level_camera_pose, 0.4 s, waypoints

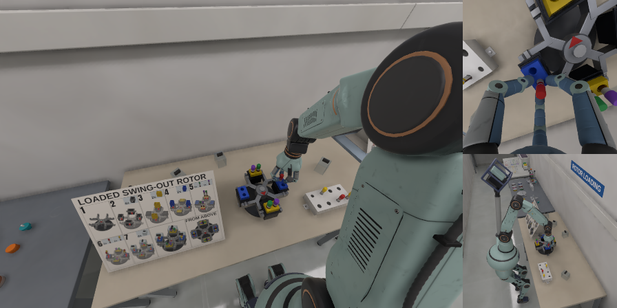R 214 549 378, -2 100 -1, -71 -1 70, 23, tips 0 -20 146, 17 10 147, -17 10 146. Base. Camera 683, 0 73 69, 100 0 0
R554637345498600499429499570023t500500500i500500500m500500500 B500500500

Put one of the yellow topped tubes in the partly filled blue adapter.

R565627343499600500433500575025t500499500i501500500
